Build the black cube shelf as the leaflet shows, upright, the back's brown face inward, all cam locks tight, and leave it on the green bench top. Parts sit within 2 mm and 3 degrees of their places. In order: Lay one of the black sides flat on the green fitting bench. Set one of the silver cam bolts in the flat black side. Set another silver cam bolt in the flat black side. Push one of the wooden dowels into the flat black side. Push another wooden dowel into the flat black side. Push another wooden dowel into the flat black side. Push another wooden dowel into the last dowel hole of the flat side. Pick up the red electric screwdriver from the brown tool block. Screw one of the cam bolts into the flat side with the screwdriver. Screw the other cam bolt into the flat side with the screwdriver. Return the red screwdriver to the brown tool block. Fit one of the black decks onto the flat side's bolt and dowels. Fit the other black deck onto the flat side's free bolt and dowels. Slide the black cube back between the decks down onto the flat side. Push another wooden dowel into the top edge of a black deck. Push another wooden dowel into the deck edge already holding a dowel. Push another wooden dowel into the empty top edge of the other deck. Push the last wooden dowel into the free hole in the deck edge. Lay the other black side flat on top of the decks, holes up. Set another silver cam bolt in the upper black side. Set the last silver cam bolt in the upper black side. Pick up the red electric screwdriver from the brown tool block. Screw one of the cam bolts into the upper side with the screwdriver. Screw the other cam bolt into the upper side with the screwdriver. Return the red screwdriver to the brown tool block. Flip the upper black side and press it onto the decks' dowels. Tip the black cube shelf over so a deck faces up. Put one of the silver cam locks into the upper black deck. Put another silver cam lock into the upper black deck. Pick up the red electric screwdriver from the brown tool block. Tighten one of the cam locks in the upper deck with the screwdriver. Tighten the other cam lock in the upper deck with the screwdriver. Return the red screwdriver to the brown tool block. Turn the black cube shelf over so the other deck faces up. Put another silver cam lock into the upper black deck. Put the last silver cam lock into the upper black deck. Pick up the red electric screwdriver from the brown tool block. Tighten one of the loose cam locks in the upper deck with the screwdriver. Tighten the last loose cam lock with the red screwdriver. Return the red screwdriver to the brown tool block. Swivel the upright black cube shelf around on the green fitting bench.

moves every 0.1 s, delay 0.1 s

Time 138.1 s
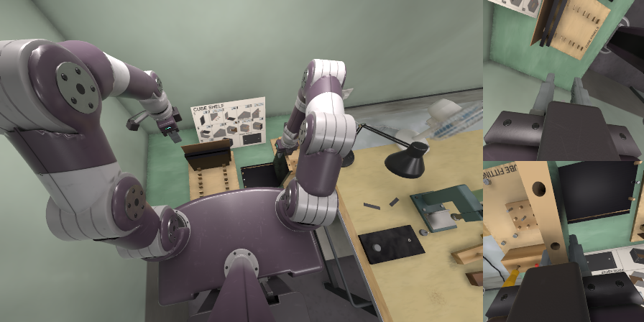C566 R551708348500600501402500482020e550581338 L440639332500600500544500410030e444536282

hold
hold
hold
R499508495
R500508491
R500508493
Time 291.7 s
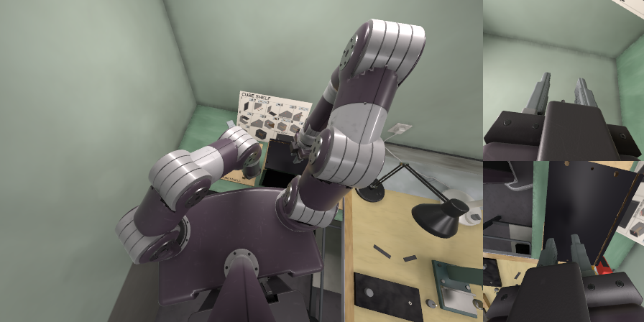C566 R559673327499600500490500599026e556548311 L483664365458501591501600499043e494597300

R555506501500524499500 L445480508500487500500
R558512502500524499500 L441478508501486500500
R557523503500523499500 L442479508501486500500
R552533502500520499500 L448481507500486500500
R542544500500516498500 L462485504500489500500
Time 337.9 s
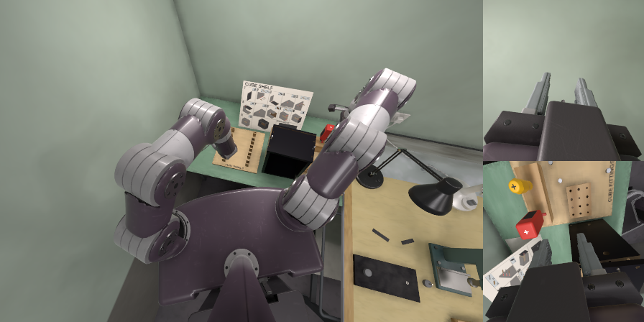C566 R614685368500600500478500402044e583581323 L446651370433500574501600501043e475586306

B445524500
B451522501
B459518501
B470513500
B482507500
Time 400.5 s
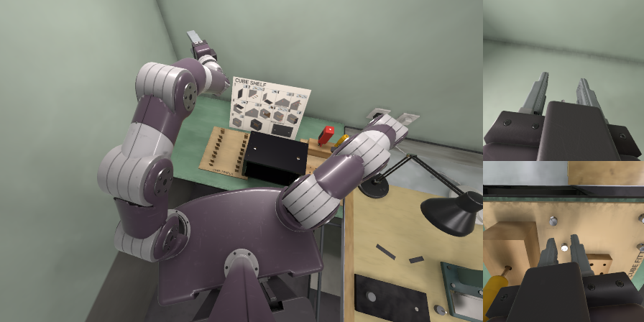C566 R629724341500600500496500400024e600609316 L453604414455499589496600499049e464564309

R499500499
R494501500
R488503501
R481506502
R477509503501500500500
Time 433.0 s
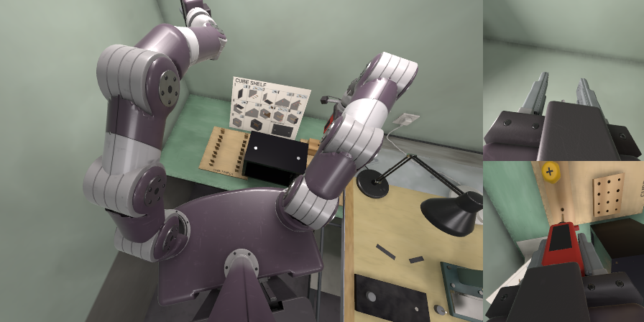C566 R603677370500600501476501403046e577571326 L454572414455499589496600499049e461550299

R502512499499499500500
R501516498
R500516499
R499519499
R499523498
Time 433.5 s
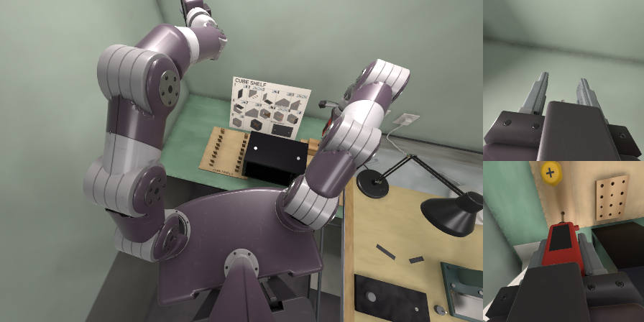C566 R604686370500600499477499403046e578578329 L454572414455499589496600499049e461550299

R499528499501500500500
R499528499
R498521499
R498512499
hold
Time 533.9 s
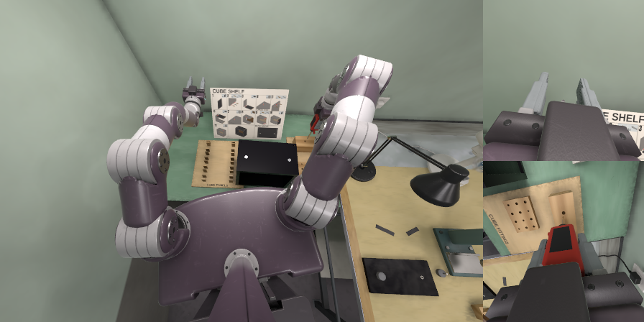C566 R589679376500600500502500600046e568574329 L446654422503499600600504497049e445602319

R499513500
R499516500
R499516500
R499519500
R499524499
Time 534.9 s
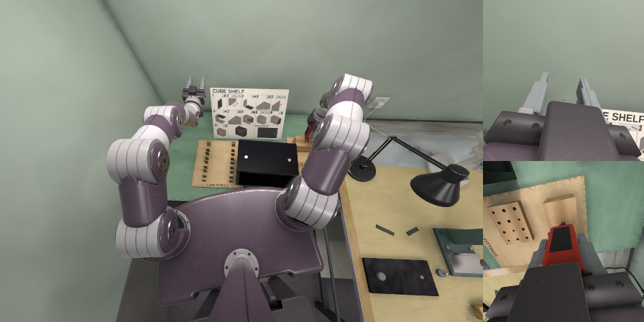C566 R589702377500600500502500600046e570591334 L446654422503499600600504497049e445602319

R500499498
hold
hold
hold
R499498499500500499520 L502498494501498503500
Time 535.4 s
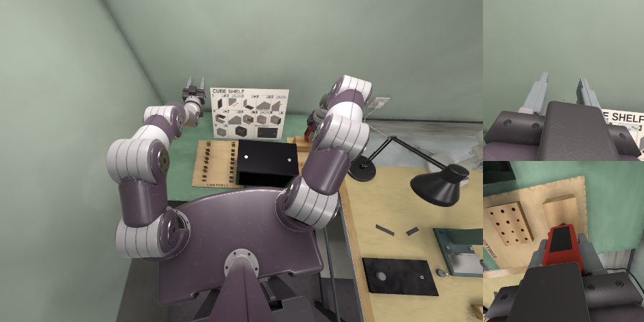C566 R589702377500600500503500600046e571592334 L446654422503499600600504497049e445602319

R499497499 L507496488502496507500
R499492498 L513493478503493514500
R499484498 L520490469504489521500
R499472498 L525489462503486527500
R499462498 L527489457500484531500
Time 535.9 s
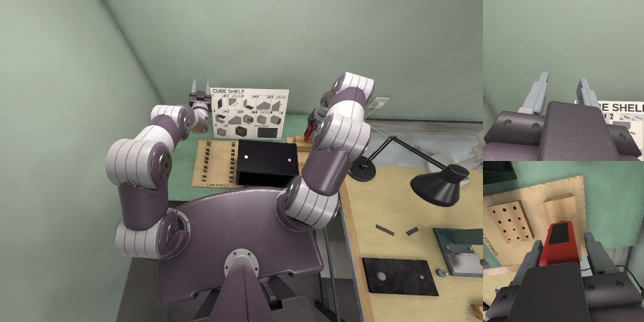C566 R589696377501600500503500600066e570586333 L455651410490494599594533512049e456597315

R499455498 L528489455497483533500
R499452498 L528489455494482534500
R499451499 L529490455491482534500
R499453499500500501482 L529490456488483534500
R498464499 L528490457485484533500
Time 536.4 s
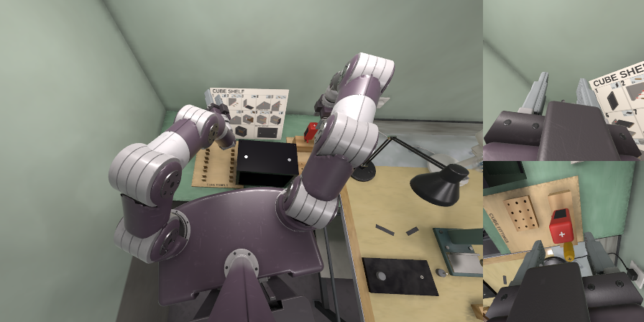C566 R589672377501600501503499600049e567569327 L470646387465494594551583524049e476588305

R498477499 L526491459482484532500
R499489499499500500500 L523492462482485530500
R499495499 L521493466482487527500
L515495475486490519500
L509497484491494512500
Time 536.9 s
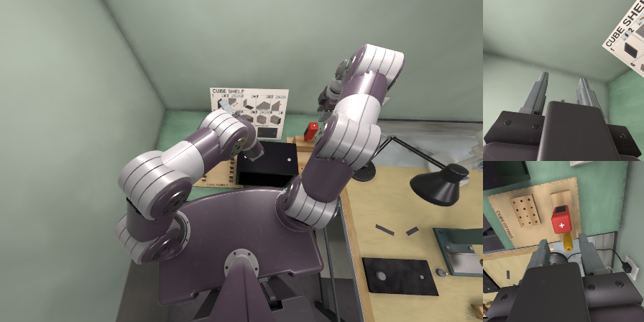C566 R589666378500600500503500600048e566566326 L482642369447500585501600501049e490582296

L503498492496497506500
hold
hold
hold
hold
hold
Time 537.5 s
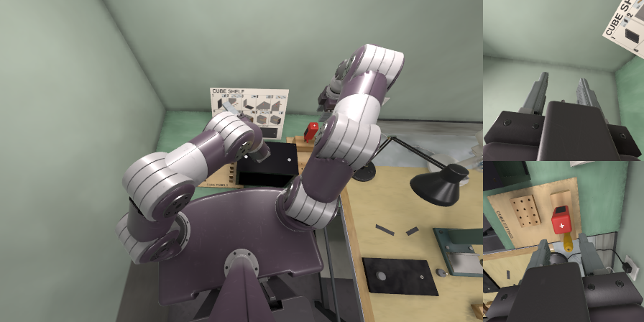C566 R589666377500600500503500600048e566566326 L483642368445500583496600497049e492582295

L499499498
L498499498
hold
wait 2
B498501497
B494506488
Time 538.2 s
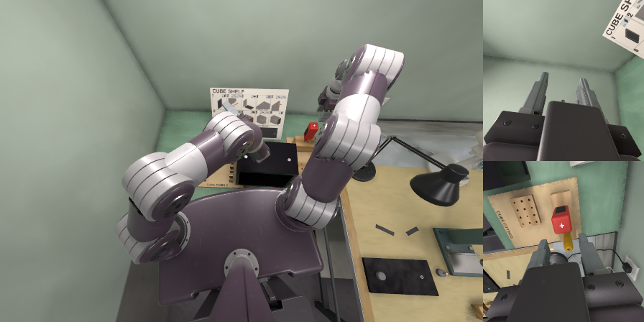C566 R589666377500600500503500600048e566566326 L483642367445500583496600497049e492582295

B487513475
B481519462
B475525451
B470531440
B466535432
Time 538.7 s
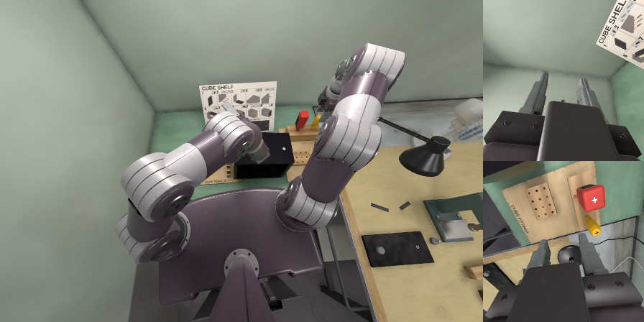C566 R588666377500600500503500600048e565566325 L482642367445500583496600497049e491582294

B463538427
B461540423
B461541421
B462540423
B464538427
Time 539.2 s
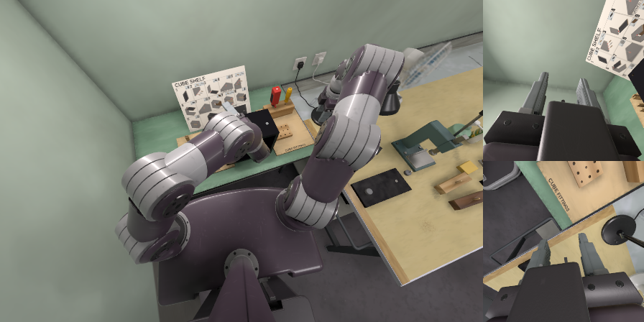C566 R588666378500600500503500600048e565566327 L482642368445500583496600497049e491582296

B467534434
B471530442
B476524452
B482518464
B488511477
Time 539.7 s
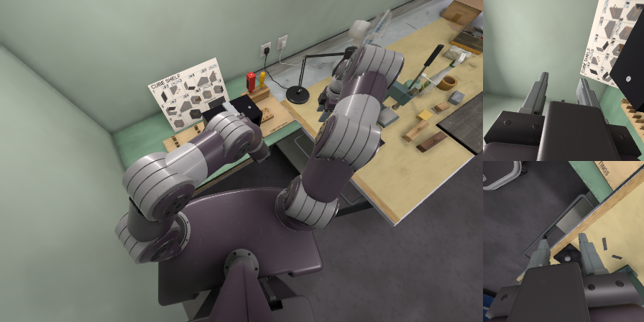C566 R589665378500600501503499600048e567567328 L483642368445500583496600498049e492582297

hold
hold
hold
hold
R498498497
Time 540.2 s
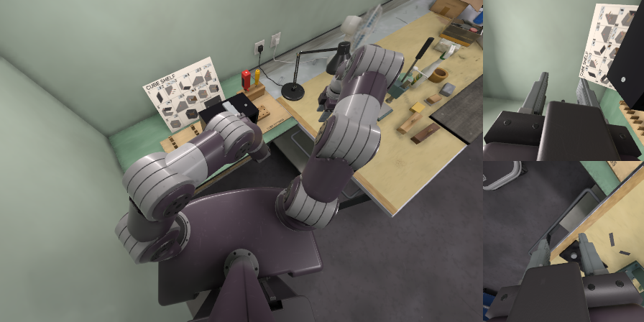C566 R589666377500600500503500600048e566566325 L483642367445500583496600497049e491582295

hold
hold
hold
hold
hold
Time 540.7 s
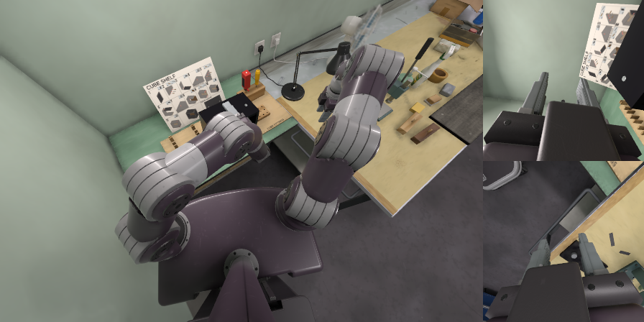C566 R589666377500600500503500600048e566566326 L483642368445500583496600497049e492582295

hold
R499500498 L499501498
R499506498e501509501 L499507498e500509500
R499515499e501518501 L499515498e500517500
R499523499e501524501 L499523499e501523501
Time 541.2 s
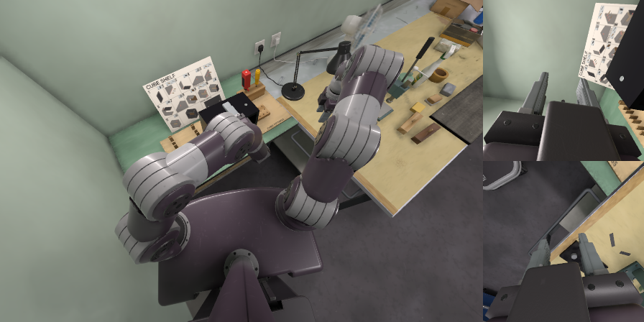C566 R589666377500600500503500600048e566567326 L483643368445500583496600497049e492583296

R499525499e501525502 L499525499e502525502
R499523499e501523501 L499523499e501524501
R499519499e501522500 L499520499e500522500
R499519498e500522500 L499519498e500521500
R499519498e500522500 L499519498e500521500
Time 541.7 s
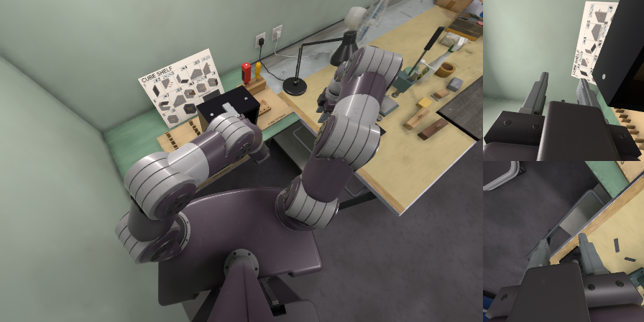C566 R589668377500600500503500600048e566567326 L483644367445500583496600497049e492583296

R499514499e500519499 L499514499e499517499
L499506499
hold
hold
hold
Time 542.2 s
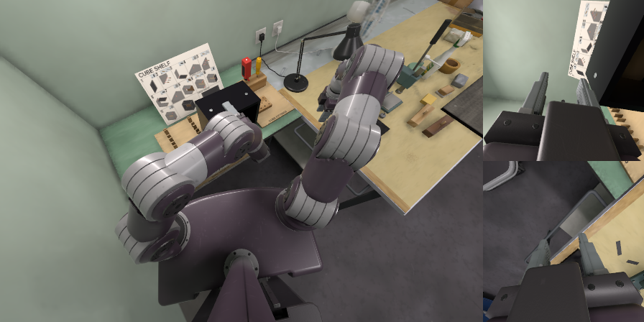C566 R589666377500600500503500600048e566566326 L483642367445500583496600497049e492582295

hold
R494500500503500499500 L499506499
R487501502508500497500 L498514499
R477502505514499495500 L496527498
R468503507520498493500 L495538497500499500500
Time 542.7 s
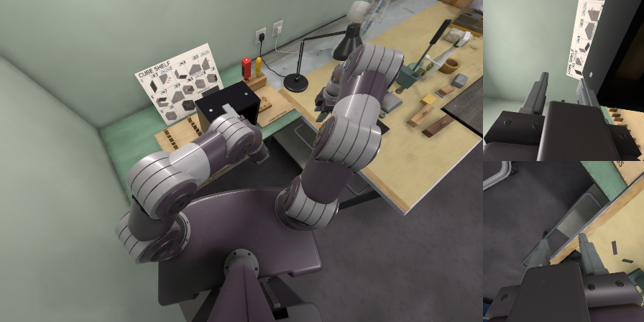C566 R584667379504599511502489599048e562563324 L482648367444500583496600497049e493587297

R460503509525498493500 L494544497
R457502509527497494500 L495542498
R456502509528497496500 L496532498500500500500
R453502510529496498500 L498520498
R450501510530494500500 L499509498
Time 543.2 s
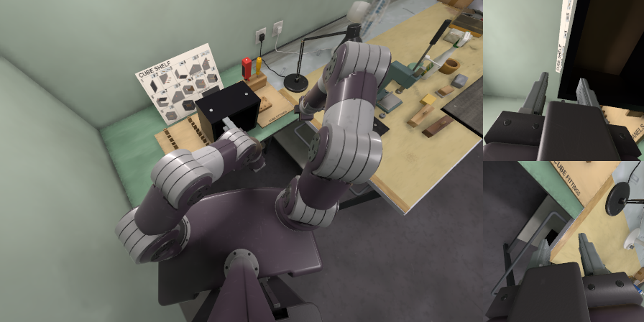C566 R562669384511582556495444583048e550561319 L480667367443499582495600498049e495605300

R451500509530490501500
R452500507528487502500 L499500499
R454501506527484503500
R455500506525482505500
R455500505524480508500
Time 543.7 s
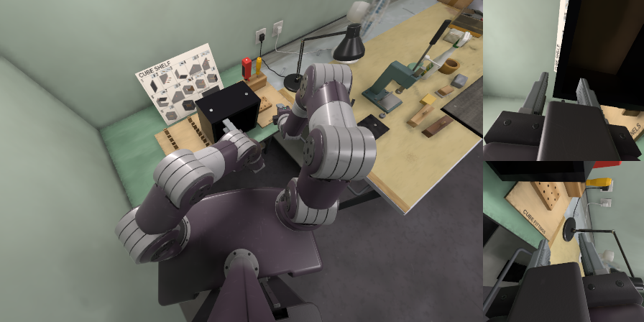C566 R538670389491546588484412544048e543575323 L481668367443500582495600497049e495605300

R457500503522479511500
R459500501520479513500
R461499500517479514500
R465499499514479514500
R474499498511483512500
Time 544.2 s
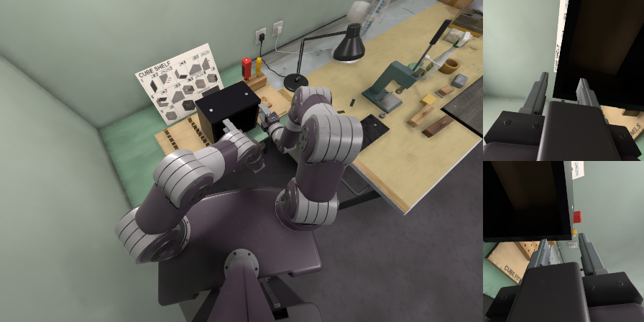C566 R518670390453510588496400509048e545596329 L481668367443500582496600497049e495605300

R484499497507488509500
R492499498
hold
hold
hold
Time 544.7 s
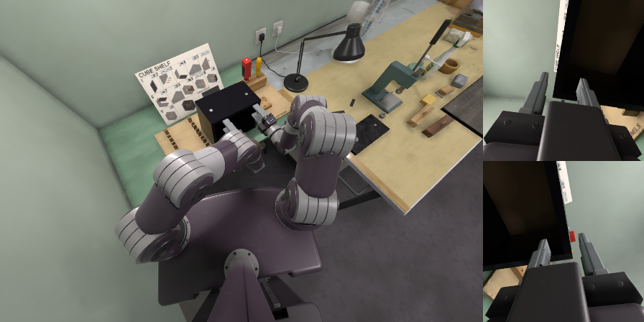C566 R513670390443500582504400503048e546602330 L481668367443500582495600497049e495605300

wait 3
R499500499
hold
R499499499
hold
hold
R495498505500500501500 L495498505500500499500
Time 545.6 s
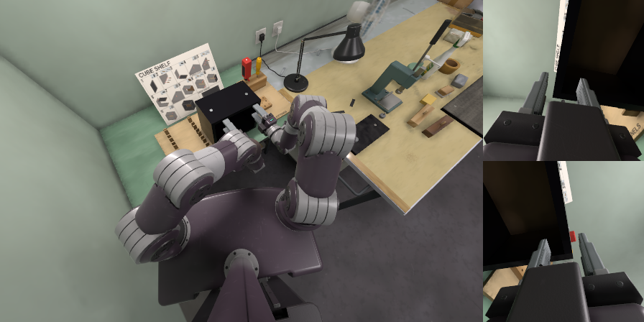C566 R513670390443500582504400503048e546602330 L481668367443500582495600497049e495605300

R489497513 L491497513499500499500
R483497520 L485496522
R479497525 L482496527
R478497529 L479498529
R479498529 L479499528
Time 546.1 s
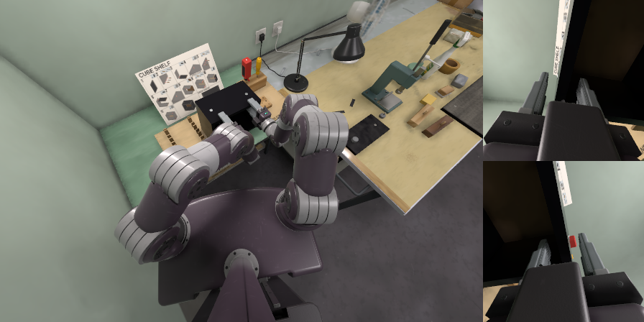C566 R505669401443500582505400503048e539603333 L473667379443501582496600496049e489605307

R483499523499500500500 L482499523
R487499515 L487499516
R493498507 L493499508
hold
hold
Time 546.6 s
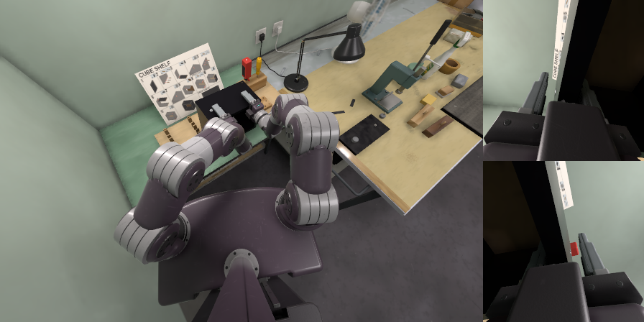C566 R500669409443500582505400504048e535605334 L468667387443501582496600496049e484606311

R500499499
R499499500500500500460 L499499499500500499460
R499499499500500500460 L499499499500500499460
R499499499500500500460 L499499499500500500460
R499498499501500500480 L499500498500500500480
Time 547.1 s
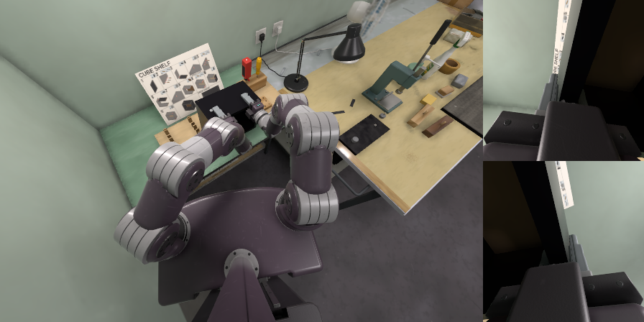C566 R500669409443500582505400504020e535605334 L468667387443501582497600496021e484606311

hold
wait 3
R500490499 L499492498
R500480498 L499482499
R503465497501505501500 L500467502501505500500
R507456493503510502500 L499458505503510501500
